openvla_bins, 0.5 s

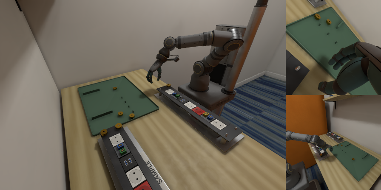R 70 -88 780, 4 83 55, -86 30 -40, 37, tips 12 15 104, 18 64 106, 4 64 105. Base. Camera 453, -3 -83 -55

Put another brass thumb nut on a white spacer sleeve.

36 122 141 128 124 125 109 127 126 128 128 129 128 128 128 128 128 128 128
